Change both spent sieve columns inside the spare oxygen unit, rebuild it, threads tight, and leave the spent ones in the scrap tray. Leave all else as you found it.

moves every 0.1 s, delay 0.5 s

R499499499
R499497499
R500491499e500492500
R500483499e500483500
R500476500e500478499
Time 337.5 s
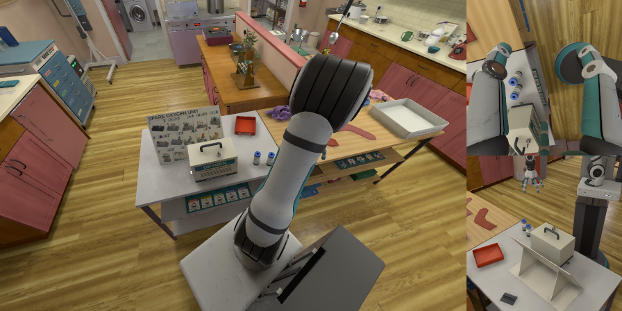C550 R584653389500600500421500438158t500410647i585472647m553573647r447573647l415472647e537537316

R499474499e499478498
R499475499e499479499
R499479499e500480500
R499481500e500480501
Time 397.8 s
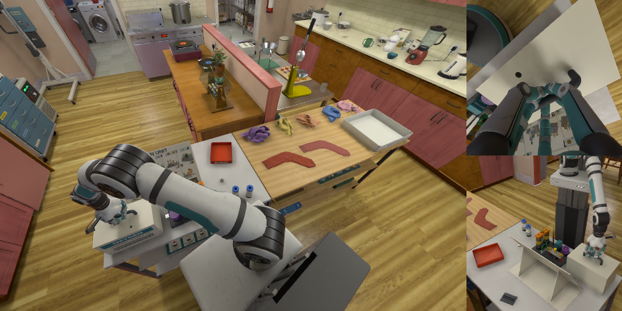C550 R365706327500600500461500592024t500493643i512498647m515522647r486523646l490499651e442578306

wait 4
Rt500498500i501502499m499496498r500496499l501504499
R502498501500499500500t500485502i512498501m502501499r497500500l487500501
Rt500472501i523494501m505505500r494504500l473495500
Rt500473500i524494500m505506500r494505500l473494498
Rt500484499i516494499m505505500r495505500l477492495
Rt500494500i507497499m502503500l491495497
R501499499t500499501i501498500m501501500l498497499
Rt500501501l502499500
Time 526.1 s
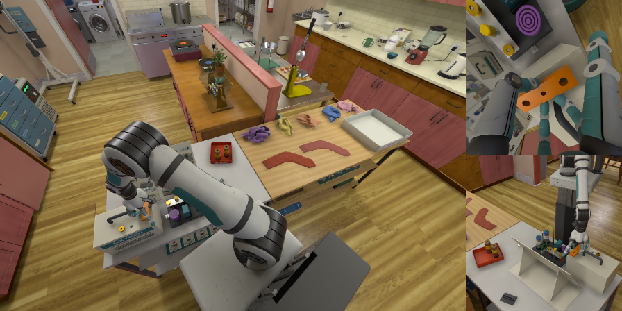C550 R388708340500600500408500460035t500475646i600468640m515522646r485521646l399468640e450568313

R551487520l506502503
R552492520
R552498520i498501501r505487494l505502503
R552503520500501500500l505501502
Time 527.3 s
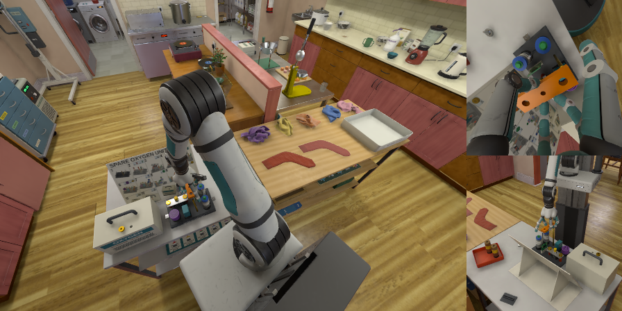C550 R445696363500600500408500461035t500474646i589471645m515521646r485521646l411471645e482547324

R501501499
hold
hold
R501503500
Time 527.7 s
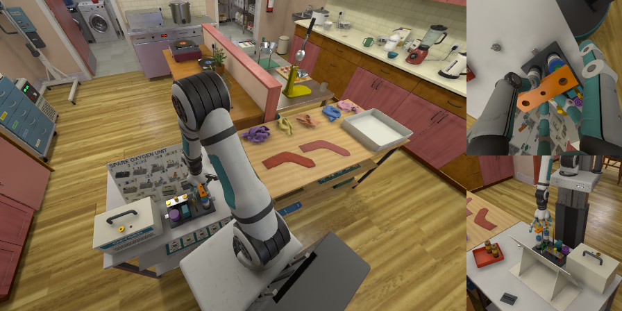C550 R456704367500600500408500461035t500474646i589471645m515521646r485521646l411471645e483550331

R501508500500499499500
R501510500
R501509500
R501508500
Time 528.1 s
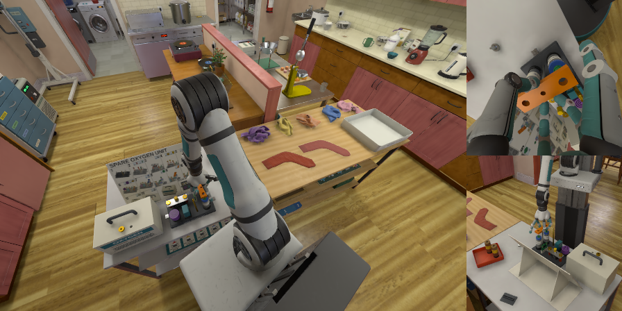C550 R456706367500600500408500461035t500474646i589471645m515521646r485521646l411471645e482551332

R501508500
R501509500
R501508500m496488494r504487494
R501507500
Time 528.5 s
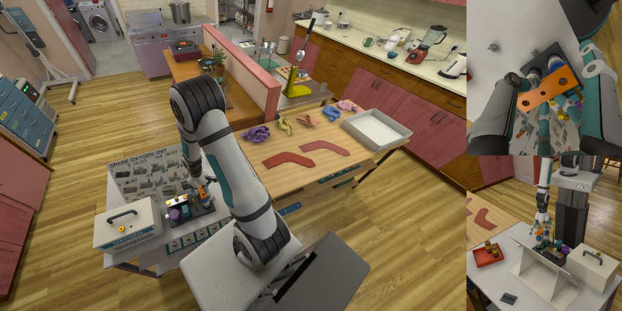C550 R456709367501600500408501460035t500474646i589471645m515521646r485521646l411471645e481553333

R501506500
hold
hold
Rt500512494m497491496r503491496
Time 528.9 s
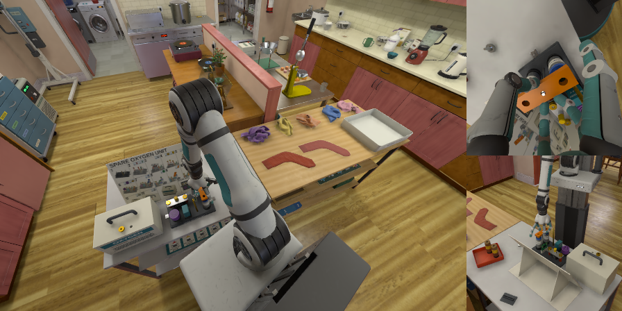C550 R455713367501600500408501460035t500474646i589471645m515521646r485521646l411471645e479556336

R501499500500501500500t500504498m499497499r501497499
Rt500499500m500501500r499500500
Rr499500500
Rm500501500r499500500
Rt500499500m501501500r499501500
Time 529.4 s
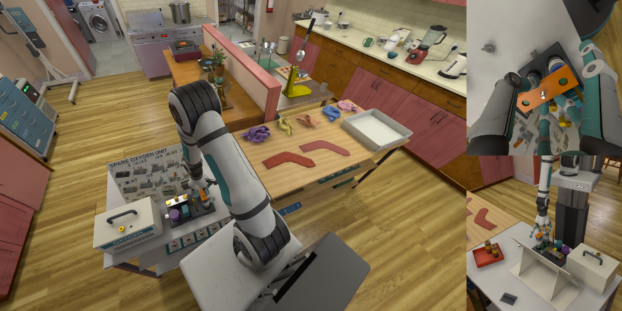C550 R455715368501600500408501461035t500474646i589471645m515521645r485520645l411471645e478558337

Rt500497500i502500499m502502500r498502500l498500499
Rt500495500m503503500r497504500
Rt500497500m502502500r497503500
Rt500498500i510496494l490497495
R502496499i514495491m501501501l485495491
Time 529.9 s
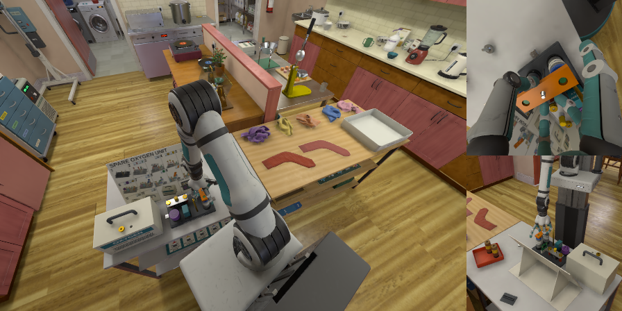C550 R455715367501600500408501461039t500472647i589471645m516523646r485522646l411471645e478558337

R502491499i515495490m501501501r499501501
R501482500i512496491m501501501l489496492
R501474500i509497493l492497493
R501469499l493498494
